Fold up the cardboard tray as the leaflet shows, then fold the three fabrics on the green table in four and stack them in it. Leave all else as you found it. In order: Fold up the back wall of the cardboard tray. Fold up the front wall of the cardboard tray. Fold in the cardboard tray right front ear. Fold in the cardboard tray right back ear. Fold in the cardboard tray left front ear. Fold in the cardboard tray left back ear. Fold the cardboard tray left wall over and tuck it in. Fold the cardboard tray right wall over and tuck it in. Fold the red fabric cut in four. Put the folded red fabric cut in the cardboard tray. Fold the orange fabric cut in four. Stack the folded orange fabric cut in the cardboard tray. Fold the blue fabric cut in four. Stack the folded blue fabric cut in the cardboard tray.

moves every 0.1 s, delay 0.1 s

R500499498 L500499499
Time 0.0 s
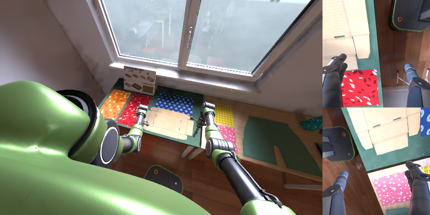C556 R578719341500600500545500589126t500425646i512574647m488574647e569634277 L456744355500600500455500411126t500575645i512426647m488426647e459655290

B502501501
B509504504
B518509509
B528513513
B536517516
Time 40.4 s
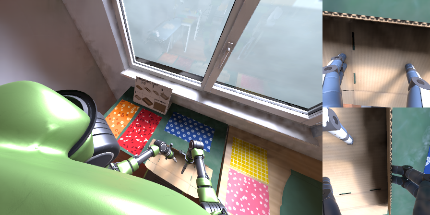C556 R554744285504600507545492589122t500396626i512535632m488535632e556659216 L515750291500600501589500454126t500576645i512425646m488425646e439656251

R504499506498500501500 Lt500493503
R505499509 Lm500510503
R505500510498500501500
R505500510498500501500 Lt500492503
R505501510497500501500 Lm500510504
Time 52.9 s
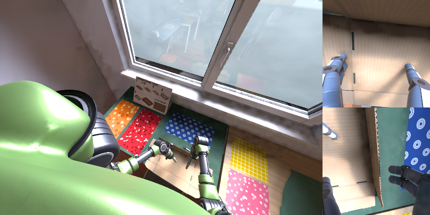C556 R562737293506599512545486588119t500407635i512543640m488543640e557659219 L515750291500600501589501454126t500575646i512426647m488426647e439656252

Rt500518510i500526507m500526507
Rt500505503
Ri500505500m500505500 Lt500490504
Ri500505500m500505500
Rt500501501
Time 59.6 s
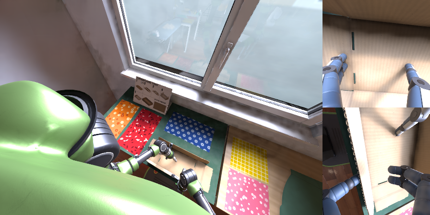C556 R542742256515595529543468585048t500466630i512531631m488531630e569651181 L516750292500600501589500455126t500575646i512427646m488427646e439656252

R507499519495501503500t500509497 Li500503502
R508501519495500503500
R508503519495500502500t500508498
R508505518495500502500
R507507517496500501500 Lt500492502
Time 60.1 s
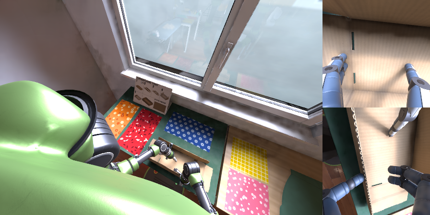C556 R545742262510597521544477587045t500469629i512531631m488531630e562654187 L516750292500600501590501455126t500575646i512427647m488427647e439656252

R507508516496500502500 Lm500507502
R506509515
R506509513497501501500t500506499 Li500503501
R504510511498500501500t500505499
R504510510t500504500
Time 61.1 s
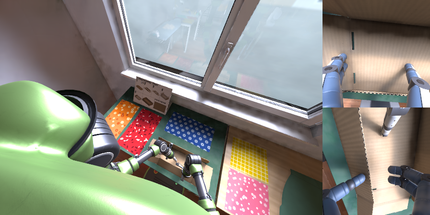C556 R548746268507599514545485588045t500469627i512531631m488531630e558657196 L516750292500600502590500456126t500575646i512426647m488426647e440656253

hold
Rt500503503
R503509507 Lt500493502m500506502
R503511508t500504503
R503512508
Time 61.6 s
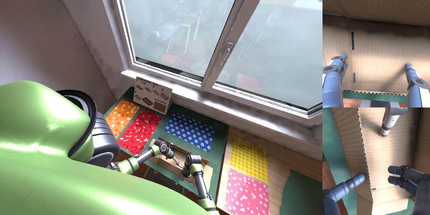C556 R548746268506599514545485588046t500468628i512531631m488531630e558657197 L516750292500600501590500456126t500575646i512426647m488426647e440656253

R503512508t500504503
Rt500504503
Rt500504504
R502507507
R502502505
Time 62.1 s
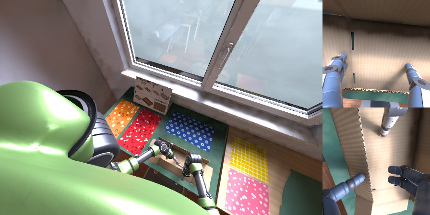C556 R549746268506599513545486588046t500468629i512531631m488531630e558657198 L516750292500600502590501456126t500575645i512426647m488426647e440656253

R500497501505501497500
R497494496506501496500 Lt500494503
R494493491507500496500
R493492488506500497500t500505499
R492493486506500497500
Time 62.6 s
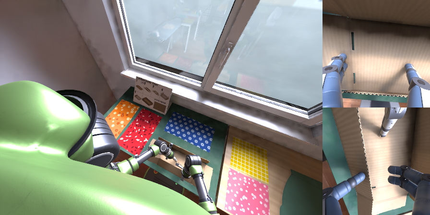C556 R547743265509598519544479587044t500470633i512531631m488531630e560655190 L516750291500600501590500456126t500575646i512426647m488426647e439656252

R492495485505500497500t500502498
R494497489504500498500t500501498
Rt500499498
Rt500498498 Lt500494502
Rt500498499
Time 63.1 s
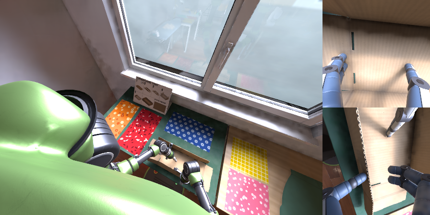C556 R545741261512596524544474586043t500471630i512531631m488531630e564653185 L516750292500600501590500456126t500575646i512426647m488426647e439656252

Rt500498499 Lm500505503
Li500502500
Rt500499500
Rt500499500 Lt500494502
Rt500499501
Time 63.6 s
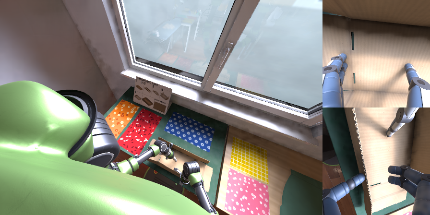C556 R545741261512596524544474586046t500468629i512531631m488531630e563653185 L516750291500600501590501456126t500575646i512426646m488426647e439656252

R498501498501500499500 Lm500506502
R495501493503500498500 Lm500506501
R493501487505500497500 Li500502501
R491502483506500497500
R496503479503500499500
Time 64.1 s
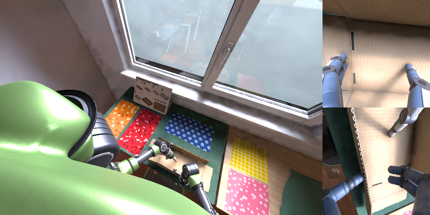C556 R543741258515595528543468585047t500467629i512531631m488531630e568651182 L516750291500600501590501456126t500575645i512426646m488426646e439656252

R506504475496500502500
R513503476492500505500
R511502484492500504500 Li500502502
hold
Lt500494503m500506503
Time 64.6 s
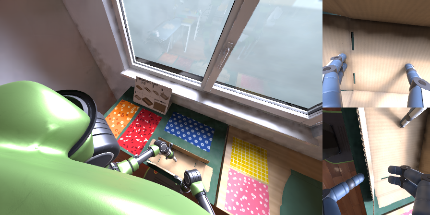C556 R546743250511597522544476586047t500467629i512531631m488531630e566649177 L516750292500600501590500456126t500575645i512426647m488426646e439656252

R500500500
R500500500500500500500
hold
Rt500505505i500492504m500492504
Rt500508507 Li500502500
Rt500508507i500492504m500492504
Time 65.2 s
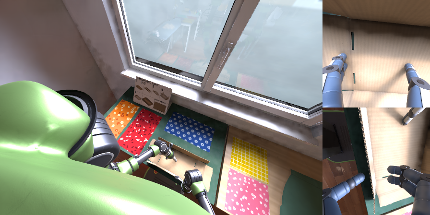C556 R546743249511597522544476586036t500472635i512526634m488525634e566649177 L516750292500600501590500456126t500575646i512426647m488426647e439656252

Rt500507507i500492504m500492504
Rt500501507i500495504m500495504
Rt500496506i500497504m500498504
Rt500492506i500502504m500502504
Ri500504504m500504504
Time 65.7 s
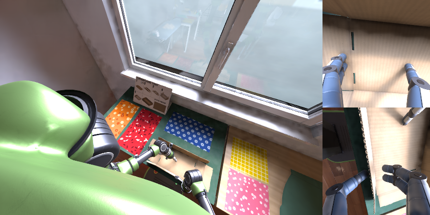C556 R546743249511597522544476586032t500472643i512521639m488521639e566649177 L516750291500600501590500456126t500575646i512426646m488426647e439656252

Ri500505504m500505504 Lt500495502
Ri500505504m500505504
Ri500505504m500505504
Ri500505504m500505504
Ri500504502m500504502 Lm500506502
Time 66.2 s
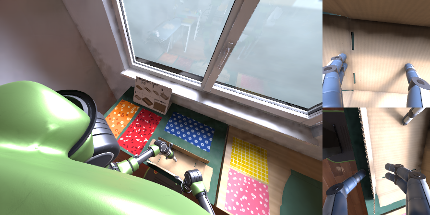C556 R546743249511597522544476586046t500468646i512531647m488531646e566649177 L516750291500600501590500456126t500575646i512426646m488426647e439656252

Ri500502501m500502501
hold
R505500498499500500500 Li500502501
R515499490498500501500
R525497483496500502500
R531496477495500503500
R534497477495500502500 Li500503501
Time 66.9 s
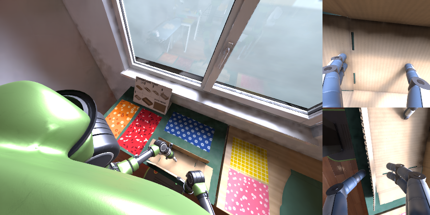C556 R551742246509598519544479587046t500468646i512531647m488531646e558648172 L516750291500600501590500456126t500575646i512426646m488426646e439656252

R536499477494500502500 Lt500495501
R536501482494500502500
R535501489494500502500
R532501499495500501500
R527500510
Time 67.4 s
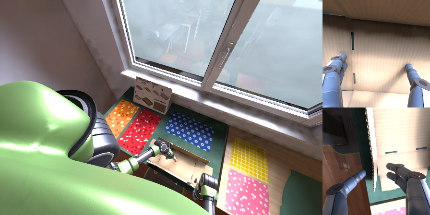C556 R567742238505599511545488588046t500468646i512531647m488531646e537648178 L516750292500600501590501456126t500575645i512426646m488426647e439656252

R523500519498500500500 Lt500494503
R518499524
R513498528 Li500502501m500505502
R507497530
R502497531t500501499 Lt500494503
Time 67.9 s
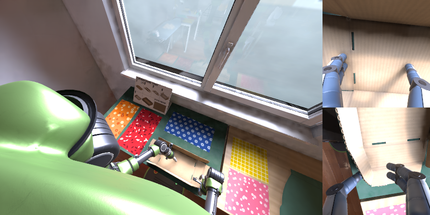C556 R574741247505599510545489589047t500467646i512531647m488531646e540653188 L516750291500600501590501456126t500575645i512426646m488426647e439656252

R497498530t500502499
R492498530t500503498
R487499528t500504499
R482499525
R479499522t500502501
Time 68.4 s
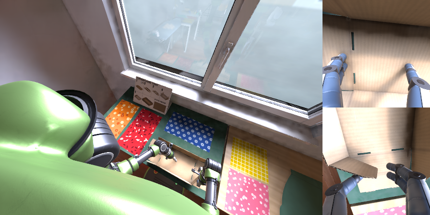C556 R571741258505599509545489589045t500469644i512531647m488531646e548656193 L516750291500600501590500456126t500575646i512426646m488426646e439656252

R476500517t500500502
R475501513t500497503
R475501508t500495502
R476501504t500495501
R478501501t500496499
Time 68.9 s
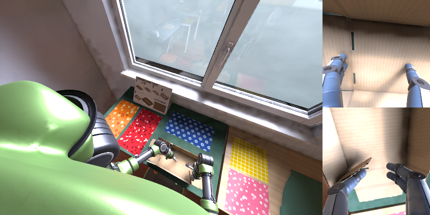C556 R561741264505599509545489589047t500467647i512531647m488531646e553656194 L516750291500600501590500456126t500575646i512426646m488426647e439656252

R481501498t500498498 Lt500494502
R485501498t500501496
R491501498t500505496
Rt500507496
Rt500507499 Li500502502
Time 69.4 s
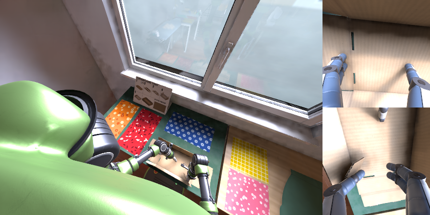C556 R555741263505599509545489589046t500468643i512531647m488531646e555656193 L516750291500600501590500456126t500575645i512426646m488426646e439656252

Rt500505502
Rt500502505
Rt500501505 Li500503501
Rt500496505 Lm500505503
R503499501t500490503
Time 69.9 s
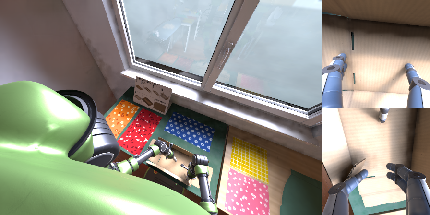C556 R555741263505599509545490589041t500473647i512531647m488531646e555656193 L516750291500600501590501455126t500575645i512426647m488426646e439656252

R511498502t500486500
R518496503t500486497
R523495502t500491494
R526494500t500493494 Li500503500m500505501
R528494497501500499500t500503495
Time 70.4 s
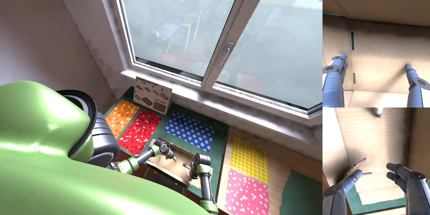C556 R561740264504599510545489589056t500457645i512531647m488531646e552656194 L516750291500600501590501456126t500575645i512426647m488426647e439656252

R530493496502500498500t500510498
R531492496t500511502
R533490498503501498500t500508503 Li500503501
R534489502503500498500t500504503 Lm500506502
R534488508503500497500
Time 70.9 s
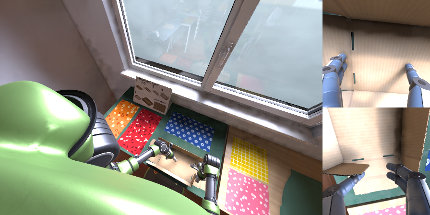C556 R574736262505599513545486588047t500467644i512531647m488531646e547656195 L516750291500600501590500455126t500575645i512426646m488426646e439656252

R533489514503500497500 Lt500494503i500503502
R532490521
R529493528502500498500
R526496532
R522501534500500500500
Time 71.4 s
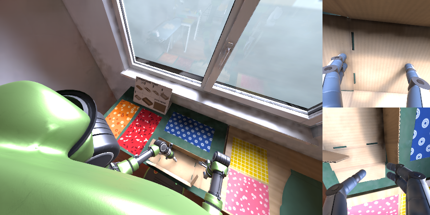C556 R587732270508598517545481588046t500468645i512531647m488531646e549658205 L516750291500600501590500455126t500575646i512426647m488426646e439656252

R517507532498500501500
R512514527495500502500
R507520520493500503500 Lt500494502
R503524513491500504500 Lm500506503
R501522508492500504500
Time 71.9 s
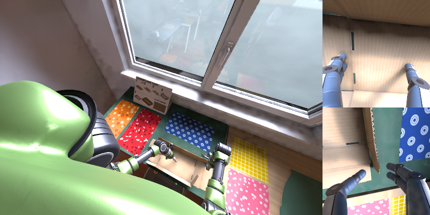C556 R593738281505599510545489589046t500468645i512531647m488531646e558659219 L516750291500600501590500455126t500575646i512426647m488426646e439656251

Li500504501
hold
R499501500
hold
hold
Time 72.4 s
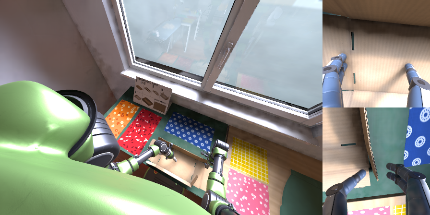C556 R593742282503600505545494589046t500468645i512531647m488531646e560659224 L516750291500600501590501456126t500575645i512426646m488426647e439656252

hold
R494503493500505500500
R488506486501510500500
R485507479501514499500
R485505476501516500500 Lm500506502
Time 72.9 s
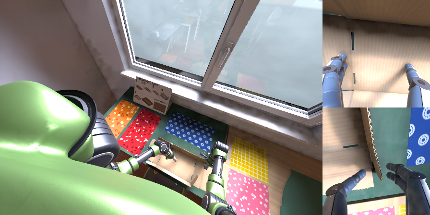C556 R591743279503600506553493585046t500468645i512531647m488531646e558659219 L515750291500600501590501456126t500575645i512426646m488426647e439656251

R485504477500516500500 Li500503502
R484503478500516500500
R480503481500516500500
R476502484500516500500
R473501488500516500500
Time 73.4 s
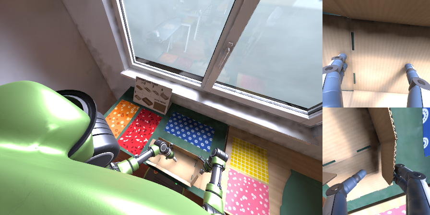C556 R583745270505600505571493570047t500468645i512533647m488531647e552659210 L516750291500600501590501455126t500575645i512426647m488426647e439656252

R471500492500516500500i500497499
R470500496500516501500i500496499 Li500504501
R470500501500516501500i500495499
R472500506500515501500i500494499
R473500509500513500500i500495500
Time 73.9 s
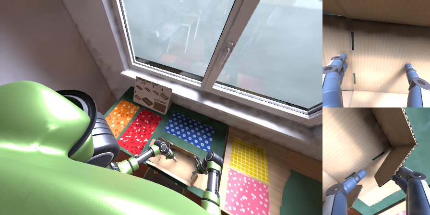C556 R572745269506600503585493552046t500468645i512530646m488531647e550658203 L516750291500600501590501455126t500575645i512426647m488426647e439656252

R476500512500512500500
R479500514501511500500i500498501
R482500516501510501500i500501501
R485500517501509501500i500504501
R488500517500508501500i500505500 Li500504502
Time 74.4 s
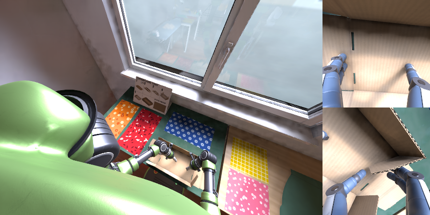C556 R563745275507600503593493536046t500468645i512531647m488531647e552658202 L516750291500600501590501455126t500575645i512426646m488426647e439656252

R491500516500508501500i500505499
R494500511i500504498
Ri500501498
Ri500498498
Ri500494499 Lt500493503
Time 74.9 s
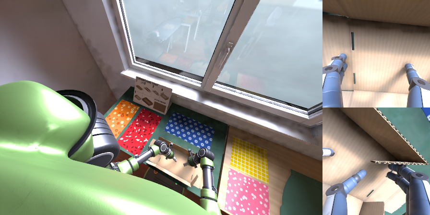C556 R561745278506600502595493531047t500468645i512533645m488531647e553658205 L516750291500600501590501455126t500575645i512426647m488426647e439656252

Ri500492501
Ri500491502
R499500502500501500500i500492503
R498500505500503499500i500496503
R498500507500504499500i500502502 Li500504501
R498500507i500509500
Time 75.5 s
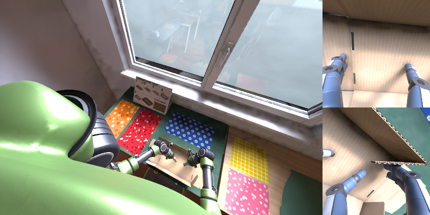C556 R560745279507600502595493529043t500468645i512525648m488531647e553658205 L516750291500600501590500455126t500575646i512426647m488426647e439656252

R501498502500502500500i500511498
R505494494500502500500i500509497
R509490486500503500500i500509496 L496507498
R510488482500504500500i500506496 L496501498
R509489485500504500500i500502497 L497497498
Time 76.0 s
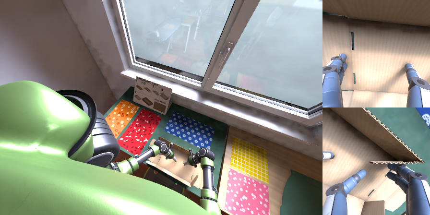C556 R562743277507600502597493525048t500468645i512536645m488531647e552658202 L515750291500600501590500455126t500575646i512426646m488426647e439656251

R505493490i500496500
Ri500494502
Ri500494503 Lt500498500i500498499m500499500
Li500497499m500496499
Ri500494503 Lt500501499m500496498
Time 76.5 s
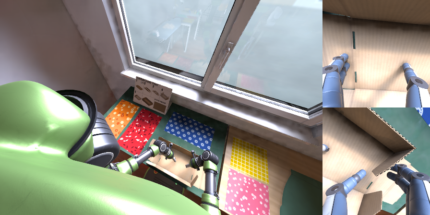C556 R564740274507600502597493522047t500468645i512533646m488531647e551657199 L515749291500600501589500455124t500570648i512429647m488430648e438656251

Ri500494503 Lt500502499
Ri500494502 Lt500503499i500499500m500498499
R500501499i500496500 Lt500503499
Ri500500498 L500501500t500504499
Ri500505497
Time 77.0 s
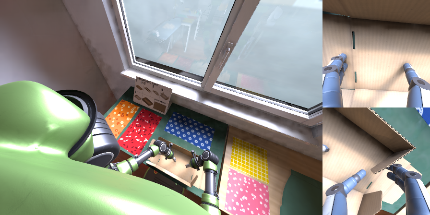C556 R564740274507600501597493522044t500468645i512527648m488531647e551657199 L515749290500600501589500455126t500573646i512426647m488426647e438656251

Ri500508497
Ri500504499
Ri500501500
hold
R500499499t500483500i500516501m500517500
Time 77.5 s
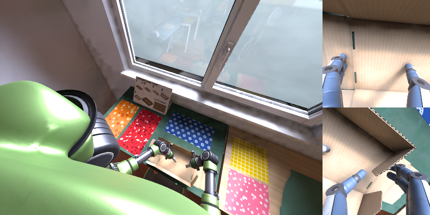C556 R564740274507600501597493522047t500468645i512532646m488531647e551657199 L515750291500600501589500454126t500575646i512426647m488426647e438656251

R500494498500504501500t500475500i500529500m500525500 L499497499
R500488498500508501500t500469500i500535499m500530500 L499493499
R501483497500511501500t500471500i500530499m500530500 L499488499
R501481497500511501500t500479499i500515500m500518500 L498484500
R500482497500512501500t500488499i500508500m500513499 L496477501
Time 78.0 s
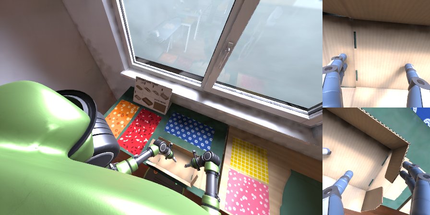C556 R564736273506600501599494512124t500430646i512572646m488569647e549657197 L515746291500600501589501454126t500575646i512426647m488426647e437655250

R498484497500513501500 L493471502
R495487498500516501500 L490467503
R491490497500517502500 L485468505
R488493498501519502500 L479473509
R486495498501520502500 L472480512
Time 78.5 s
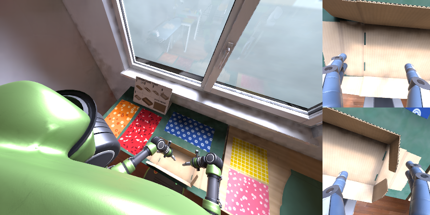C556 R562730272504600500599496490126t500425645i512574647m488575646e547655192 L510734292500600501589500454126t500575646i512426647m488426647e434653244

R485496497501521502500 L467488515
R485497497501521502500 L463493517
R485497497501521503500 L461496519
R486497498501519502500 L462496518
R490498499501514502500 L472498512
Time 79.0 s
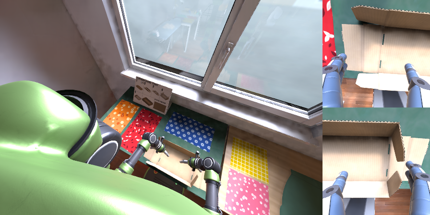C556 R556729271501600500592499460126t500425645i512574647m488575646e547653185 L495730300501600501589500455126t500575646i512426647m488426647e441652234

L485499506
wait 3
L500500500500500500500
hold
L500500501
R500500501 B499500500
R501500503 L501500503 B497499500
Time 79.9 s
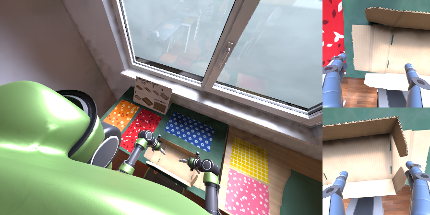C556 R554729271500600500589500454126t500425645i512574647m488575646e547652183 L491730302500600501589500454126t500575646i512426647m488426647e444652232

R501500505 L501500504 B495499500
R502499505 L502500506 B494499500
R502499507 L502500507 B493499500
R502499509 L502500510 B492498500
R503500511 L503500511 B490498500
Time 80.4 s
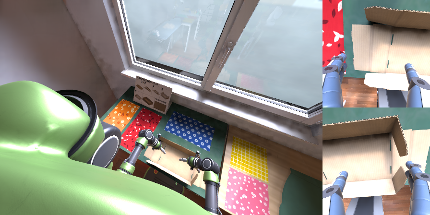C556 R555729274500600500589500454126t500425645i512574647m488575646e548653186 L492730304500600501589500454126t500575646i512426647m488426647e445653235

R503500512 L503499513 B489498500
R504500514 L504499513 B488498500
R504499515 L504499515 B487497500
R504500516 L504500515 B486497500
R505500517 L505500517 B485497499
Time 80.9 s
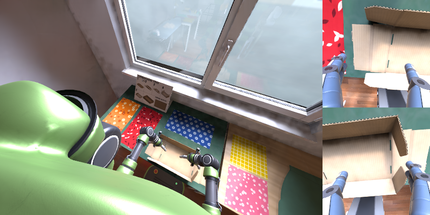C556 R557729279500600500589500454126t500425645i512574647m488575646e549655190 L494730309500600500589500454126t500575646i512426647m488426647e448655239

R505500518 L505500518 B484497499
R505499519 L505500519 B484497500
R505499519 L505499519 B484497500
R505499520 L505499520 B483497500
R505500520 L505500520 B482496500
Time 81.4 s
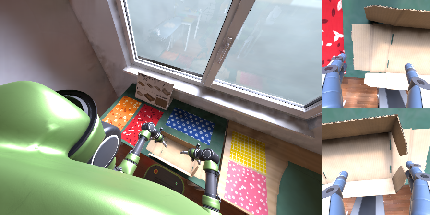C556 R559729287500600500589500454126t500425645i512574647m488575646e551657198 L496730317500600500589500454126t500575646i512426647m488426647e450657246

R505499520 L505499520 B483496500
R505500519 L505499519 B483496500
R506499520 L506499520 B483497500
R505500520 L505500520 B483497500
R505499519 L505500519 B484497499
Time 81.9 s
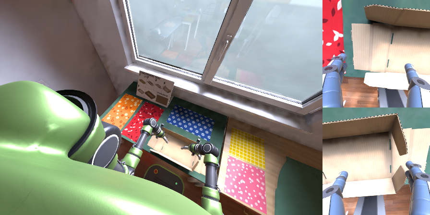C556 R561729296500600500589500455126t500425645i512574647m488575646e553658206 L498730326500600501589500454126t500575646i512426647m488426647e453658254

R504499518 L504499518 B485497500
R505499517 L505499517 B485497500
R505499516 L504499516 B486497500
R504500515 L504500515 B487497500
R504499513 L504499514 B488498500
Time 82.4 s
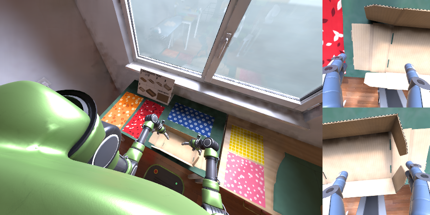C556 R563729304500600500589500454126t500425645i512574647m488575646e556659214 L500730334500600500589500454126t500575646i512426647m488426647e456659262

R503500513 L504500512 B489498500
R503499511 L503499511 B490498499
R502499510 L502500509 B492498500
R502499508 L502499508 B493499500
R502500506 L502499507 B494499500
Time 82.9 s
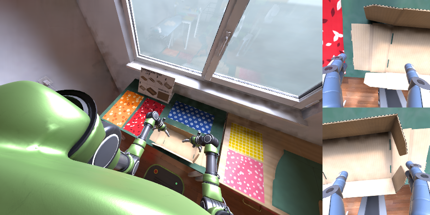C556 R565729309500600500589500454126t500425645i512574647m488575646e557659219 L501730339500600501589500454126t500575646i512426647m488426647e458659266

R501500504 L501500505 B496499500
R501499503 B498499500
L500499501
hold
L500499500
